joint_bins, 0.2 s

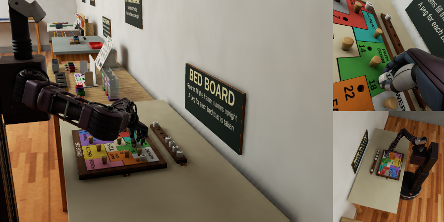R joints 73 51 -92 125 49 -54 43, 434 -72 58, -2 1 -100, 76 65 -1, 17, tips 11 29 106, 19 57 106, 1 59 106, -8 33 56, -18 33 50. Torso joints 626. Base. Camera 140 -1391 641, 29 90 -32, 95 -30 0

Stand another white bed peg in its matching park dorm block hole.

126 128 127 127 126 129 128 7 128 128 128 128 128 128 128 128 128 128 128 128 128 128 128 128 128 128 128
